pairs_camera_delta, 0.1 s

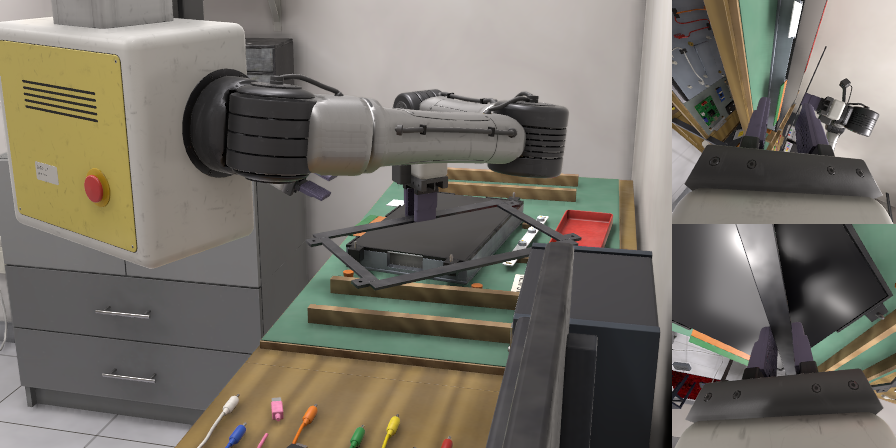R 146 -22 1608, 2 95 31, 42 28 -86, 21. L -21 -77 1807, 84 47 -27, 32 -84 -44, 34. Base. Camera 586, -2 -95 -31

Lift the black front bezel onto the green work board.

R: position x=+10 y=+14 z=-34 rotation rx=+0.0 ry=+9.0 rz=+3.0 grip=-21 | L: position x=+18 y=-3 z=+21 rotation rx=-3.1 ry=+1.5 rz=-6.2 | base forward=+0 left=+0 turn_left=+0.0
